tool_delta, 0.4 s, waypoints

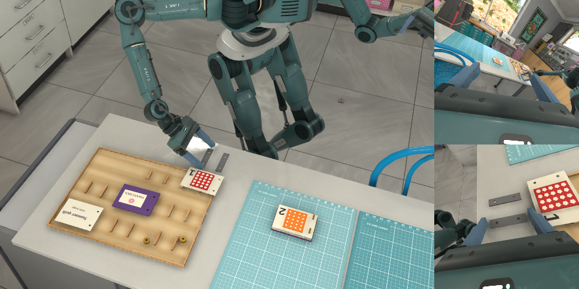R -31 1118 981, 71 65 -26, -35 0 -94, 86. L 623 849 1210, -61 7 -79, -77 -32 56, 110. Base. Camera 1136, 0 74 67, 100 0 0

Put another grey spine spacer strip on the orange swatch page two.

R498500501500500500486 L500500500 B500500500
